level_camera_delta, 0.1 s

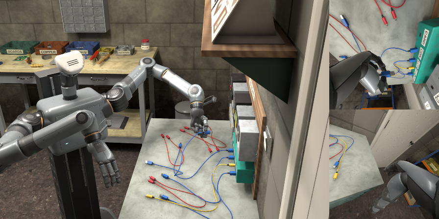R -238 801 1064, 0 100 0, 58 0 -82, 96, tips 17 -13 122, 29 106 123, 6 107 125, -18 107 121. L 169 824 1387, 25 14 -96, 30 -95 -6, 1, tips 15 -33 108, 25 -56 110, 6 -45 63, -14 -44 55. Base. Camera 1002, -1 45 89, 100 3 0

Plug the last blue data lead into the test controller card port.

R500500500 L524550529496493493499t503488495i499512493m500500501r500500501 B500500500
